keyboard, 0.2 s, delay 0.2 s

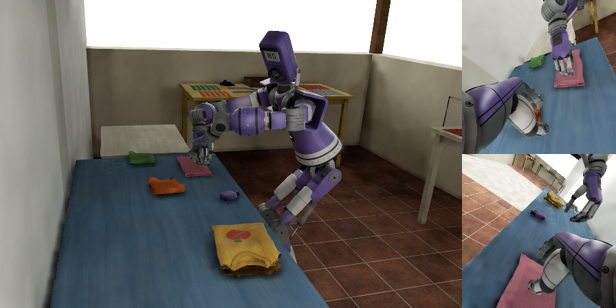R -105 694 1911, 0 100 0, 20 0 -98, 48, tips 15 15 124, 21 79 125, 4 78 126, -13 79 121. L -91 617 1694, 0 100 0, 78 0 -63, 36, tips 14 -21 124, 21 -72 125, 4 -72 126, -13 -73 121. Base. Camera 1560, 1 32 95, 100 -5 0

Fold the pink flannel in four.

R> f14 x1 L> e1
